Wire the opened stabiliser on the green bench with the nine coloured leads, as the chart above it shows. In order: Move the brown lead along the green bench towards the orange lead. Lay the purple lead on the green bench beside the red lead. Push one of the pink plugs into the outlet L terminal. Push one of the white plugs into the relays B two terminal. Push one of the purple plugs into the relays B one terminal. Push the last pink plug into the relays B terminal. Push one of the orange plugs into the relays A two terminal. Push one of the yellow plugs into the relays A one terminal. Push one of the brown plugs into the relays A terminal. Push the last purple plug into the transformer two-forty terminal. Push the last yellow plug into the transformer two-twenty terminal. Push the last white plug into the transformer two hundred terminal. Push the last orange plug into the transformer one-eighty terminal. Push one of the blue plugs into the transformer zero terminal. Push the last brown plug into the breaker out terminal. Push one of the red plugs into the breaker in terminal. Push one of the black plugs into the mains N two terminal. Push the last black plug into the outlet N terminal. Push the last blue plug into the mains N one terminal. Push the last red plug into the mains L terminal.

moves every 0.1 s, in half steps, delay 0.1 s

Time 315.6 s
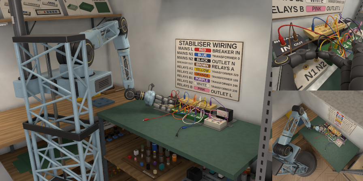C517 R550647666596526500501498400004t500484658i530600675m500510660r470594676e469514657

R500508500m500487492r500501500
R500504500t500509495i500501499m500485490
Rt500510494i500498500m500482488
Rt500512493i500497501m500480486
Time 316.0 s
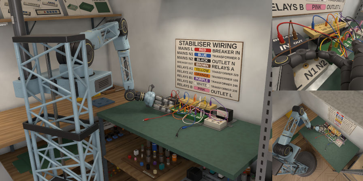C517 R550649666596526500501498400004t500484658i530600674m500510660r470595676e469516657

Rt500507496i500499500m500488493
R500500500t500501500i500502499m500499500
R502498499t500499500m500501500
R503498500
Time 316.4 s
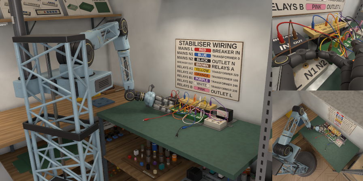C517 R550649666596526500501498400005t500483658i530599674m500511661r470595676e469516657

R507498500498500501500t500499500i500501500m500501500
R508498501497500502500t500498499
R508498501t500495499m500504499
Rt500494500i500512493m500507499r500514492
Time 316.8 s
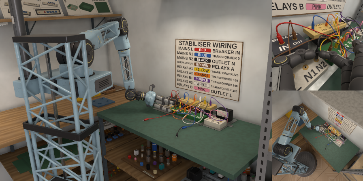C517 R551648666596527500501497400008t500482658i530601674m500513661r470595676e469515657

Ri500516490m500508499r500517491
Rt500499500i500515490m500504500r500517490
Rt500502500i500512491m500500501r500516489
R502500499t500506500i500510491m500496500r500514489
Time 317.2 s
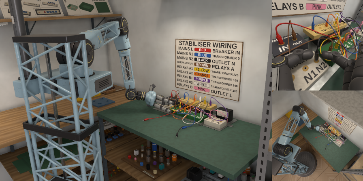C517 R552648666596528500501497400019t500478658i530617663m500519660r470614665e470515657

R504500499t500506500m500495500
Rt500505500m500495500
Rt500504500m500495500
Rt500500499m500497498
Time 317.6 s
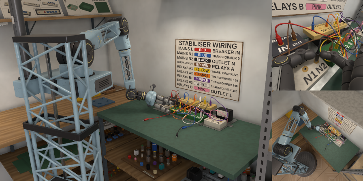C517 R552648666596528500501497400009t500483658i530619662m500515661r470624658e470515657

Rt500506496i500502498m500488493r500497503
Rt500511492i500499501m500480487r500493506
Rt500514491i500495504m500478486r500493506
R500502500t500515491i500494504m500478487r500492506
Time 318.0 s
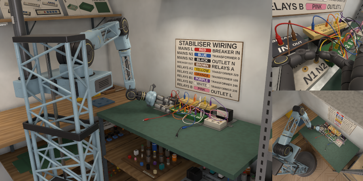C517 R552648666596528500501497400006t500483657i530617664m500512658r470620661e470515657

R497508500i500493505r500492506
R497514500i500493505r500492506
R497516500i500492505r500492505
R497518500i500495503r500493505
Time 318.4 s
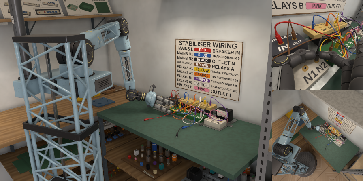C517 R552649666596527500501497400005t500484657i530609669m500512658r470611668e470516657

R497518500
Ri500497502m500478487r500495503
R499510498i500496502r500501499
hold
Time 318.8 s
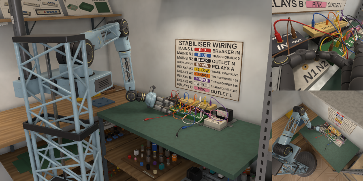C517 R552651666596527500501497400005t500484657i530604672m500512658r470604673e470517657

Rr500499500
Ri500498501
Ri500497501r500495502
Rr500495502
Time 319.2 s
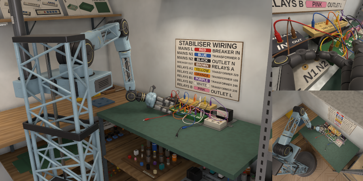C517 R552651666596527500501497400005t500484657i530600674m500512658r470604672e470517657

R499508498i500497501r500495503
R499502498i500496501r500494503
R499498498
R499496498
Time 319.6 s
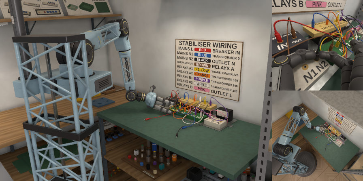C517 R552650666596528500501497400005t500484657i530595676m500512658r470598675e470517657

hold
R500496500
hold
hold
hold
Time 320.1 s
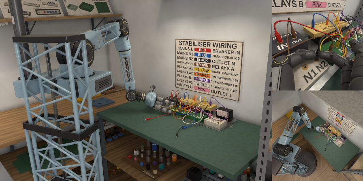C517 R552650666596527500500497400005t500484657i530594676m500512658r470596676e470517657

hold
R497494500
hold
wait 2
Rt500514492i500503499m500479487r500501499
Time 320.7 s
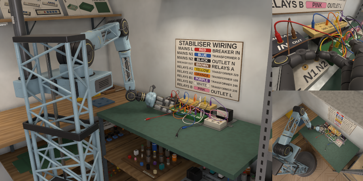C517 R552650666596527500501497400005t500484657i530594676m500512659r470596676e470517657

Rt500506496i500514494m500490494r500512494
Rt500496500i500518490m500505500r500517490
Rt500491501i500521487m500511502r500521487
Rt500491501i500516489m500512502r500516489
